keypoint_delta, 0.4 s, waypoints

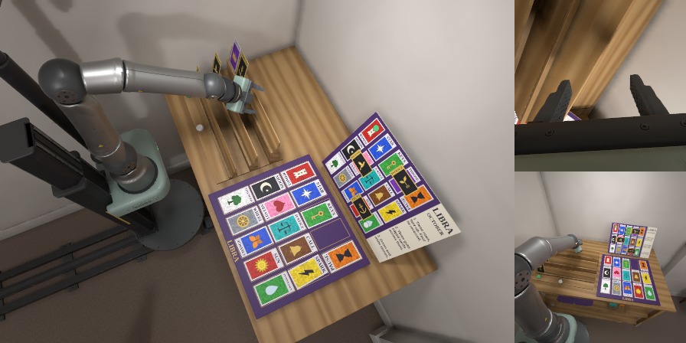R -4 857 630, 58 75 32, 31 -57 76, 72. Camera 1860, 0 92 38, 100 0 0

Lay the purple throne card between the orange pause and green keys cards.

R451484611529483476469525509
